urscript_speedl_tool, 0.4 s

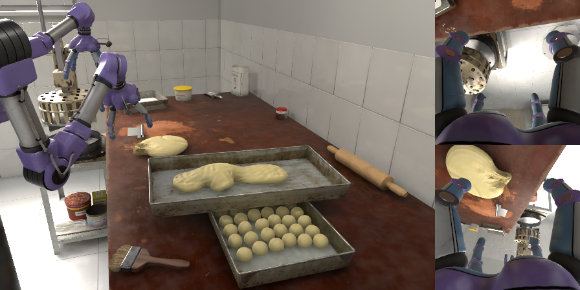R -366 435 1336, -5 84 54, -94 -23 26, 190, tips 0 -105 179, 104 0 179, 0 104 179, -105 0 179. L -632 334 1701, -9 100 3, 80 9 -59, 195, tips 0 110 179, 110 0 179, 0 -110 179, -110 0 179. Camera 621, 0 39 92, 100 0 0

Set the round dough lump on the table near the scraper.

halt
